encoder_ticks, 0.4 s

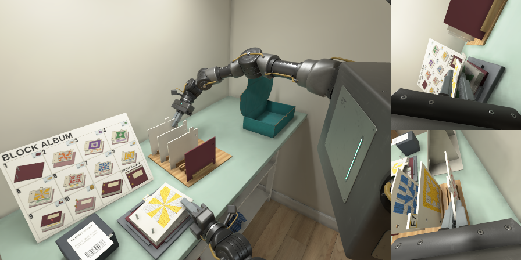R joints 94 42 -126 52 -17 49 -108, 719 -383 128, 34 63 -70, 88 -48 -1, 4. L joints 4 16 -48 110 16 -13 -70, 509 14 63, 85 -53 0, -9 -14 -99, 14. Torso joints 767. Base. Camera 299 459 620, 30 -82 -50, -95 -32 -5
3119,2523,610,2639,1853,2604,822,4,2094,2234,1506,3296,2230,1896,1255,14,767,0,0,2048

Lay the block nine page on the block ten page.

3229,2543,584,2686,1791,2626,833,0,2051,2277,1496,3355,2254,1899,1245,14,766,0,0,2048
